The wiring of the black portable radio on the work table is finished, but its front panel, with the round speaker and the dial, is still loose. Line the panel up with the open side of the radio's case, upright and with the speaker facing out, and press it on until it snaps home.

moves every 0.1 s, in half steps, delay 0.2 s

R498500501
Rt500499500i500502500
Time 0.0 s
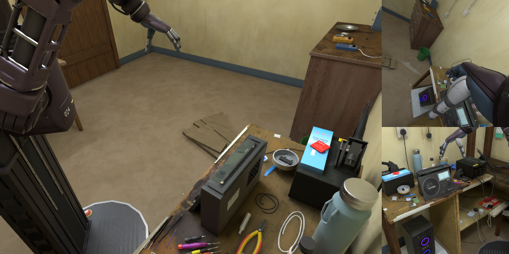C537 R473567448500600500599500515081t513490603i518589604m503590605r489590602l476588586e439508378

Rt500493497i500508496m500505498r500502499
Rt498486492i500515491m500512493r500508496l500504497
Rt500483489i500517489m500517489r500515490l499508494
Rt498486489i500516488m500516488r500516489l498515487
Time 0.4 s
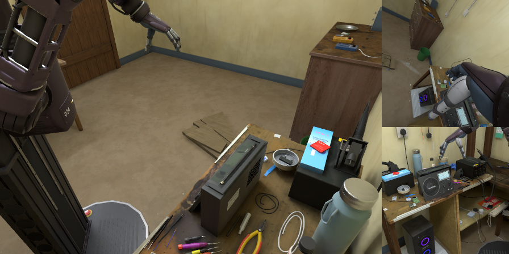C537 R473567448500600500599500515081t512486602i518592603m503592604r489591602l476588586e439508378

hold
Ri500505494r500508494l498511488
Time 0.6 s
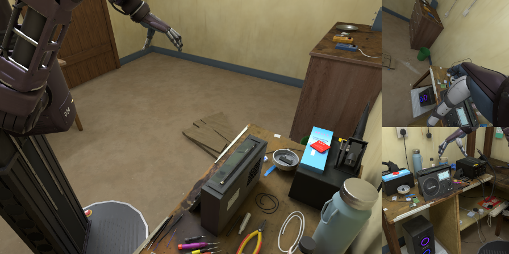C537 R473567448500600500599500515081t512475595i518602598m503603597r489601596l476592583e439508378

Rt500498498
Rt502500499i500499500m500499501r500500499l500501499
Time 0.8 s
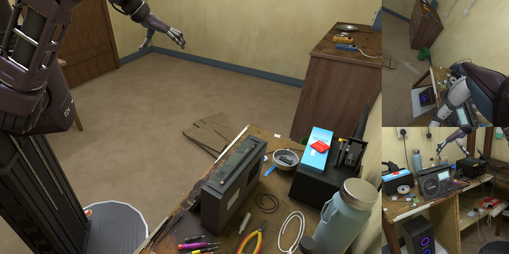C537 R473567448500600500599500515081t510470590i518609592m503610592r489608591l475602574e439508378

R519510489t502507506i500487509m500488509r500487509l502489511
R552528470500502497500t502511509r500488509
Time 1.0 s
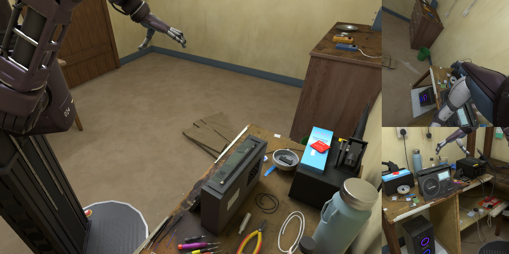C537 R473567448500600500599500515081t510469589i518610590m503610591r489611588l474604572e439508378

R577540456500504497500t501511508i500488508m500487508r500489508l501489509
R585546451500504497500t500507505i500489507m500488507r500489507l501496503
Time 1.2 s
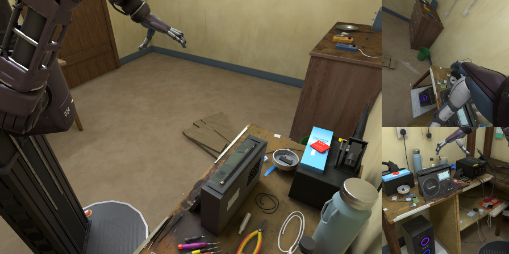C537 R475569447500600500599500515081t512472592i518603595m503604596r489604593l475598578e442510376

R587546449500504497500t500504502m500495503r500495503l500495503e552544462
R585544451499504496500t500504502i500495503m500496503r500495503e555552460
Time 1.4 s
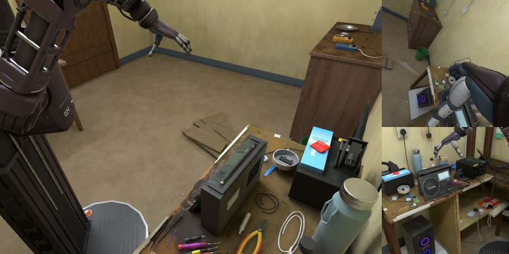C537 R484573442501600500599499514081t513479598i518596600m503597601r489598598l476591583e446513373

R585544451499504496500t500505503i500497501m500497502r500497501e557560459
R585546451499504496500t500505503m501500500e546556464
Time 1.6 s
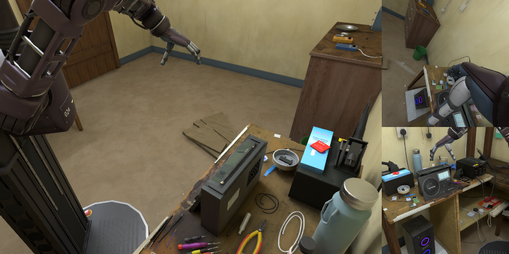C537 R492577437502600500599498513081t513482599i518591603m503593604r489593601l476590584e451518369

R584546452500504497500t500508502i500492502m500496500
R584544452500506497500t500501500i500500501m500499500
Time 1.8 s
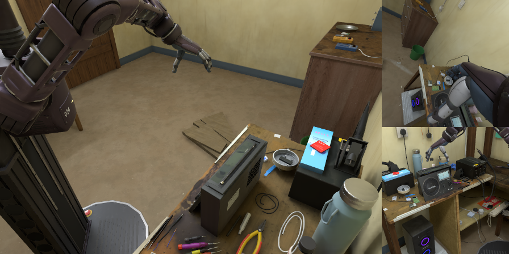C537 R501582432503600500599497512081t513485601i518589604m503591605r489591602l476588585e456523365

R583544455499506496500t500510503i500498501m500496501
R585544453501504494500t500499501i500504499m500500501
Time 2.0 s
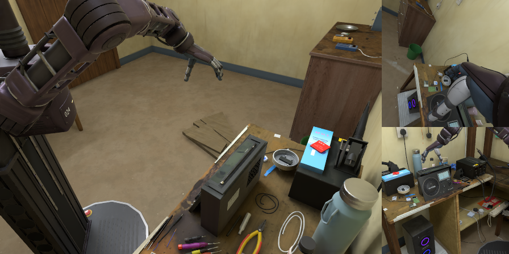C537 R510587427503600500599497510081t513490603i518586605m504590604r489590602l476588585e460528363

R584544452501504494500
R584544452
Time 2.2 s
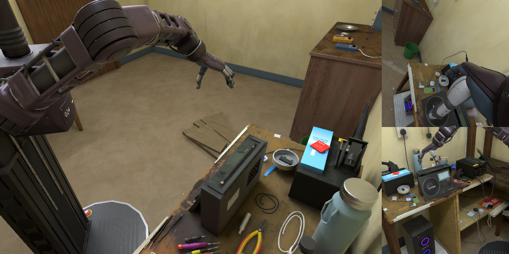C537 R518591422505600500600495508081t512492604i518587605m504588605r489590602l476588585e462533361

R584544452499504496500
R582544453499504496500
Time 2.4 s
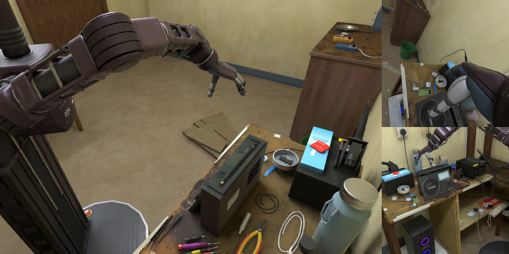C537 R527596417506600500600494507081t512490603i518589604m504589605r489590602l476588585e465538360

R582544453499504496500
R583544455502504496500
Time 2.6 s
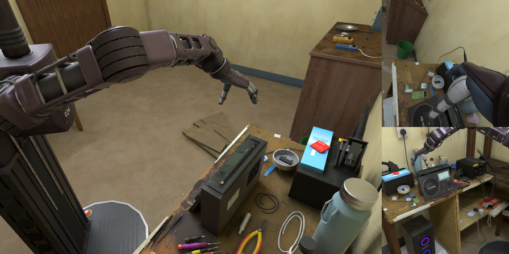C537 R536600412507600500600493506081t512489603i518589604m504589605r489590602l476588585e467543360

R583542455502504496500
R583542455499504496500
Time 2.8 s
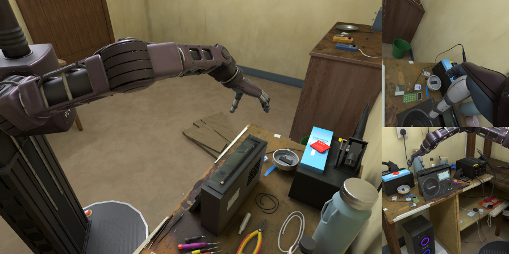C537 R544605407507600500600493504081t512489603i518589604m504589605r489590602l476588585e469550361

R564532466499504496500
R531516485
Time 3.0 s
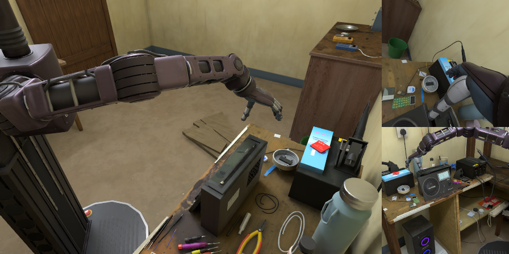C537 R553609402508600500600492503081t512489603i518589604m504589605r489590602l476588585e471557364

hold
hold
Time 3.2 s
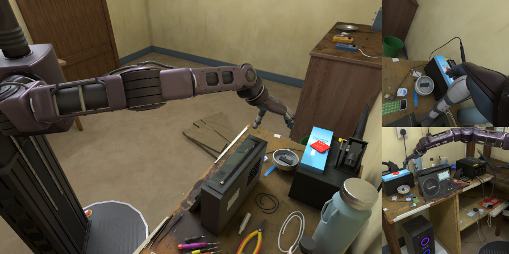C537 R559613399509600500600491502081t512489603i518589604m504589605r489590602l476588585e472562367

hold
hold
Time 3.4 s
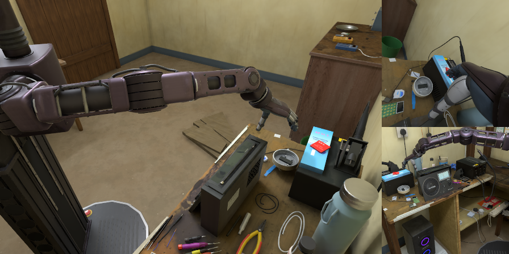C537 R559613399510600500600490502081t512489603i518589604m504589605r489590602l476588585e472562367

hold
hold
R495496504
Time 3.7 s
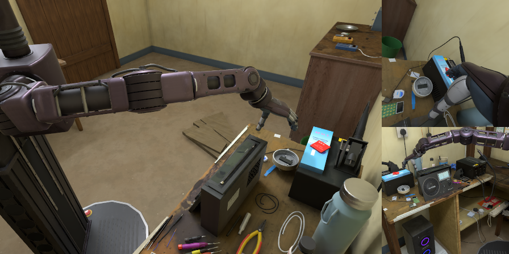C537 R559613399510600500600490502081t512489603i518589604m504589605r489590602l476588585e472562367

hold
hold
hold
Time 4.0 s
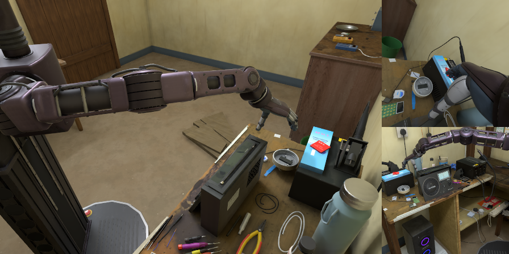C537 R559613399510600500599490502081t512489603i518589604m504589605r489590602l476588585e472562367

R496522505
R496546508
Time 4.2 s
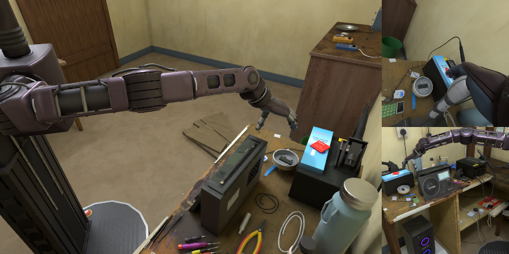C537 R559612399510600500599490502081t512489603i518589604m504589605r489590602l476588585e472562367

R494560509
R493554510500498500500
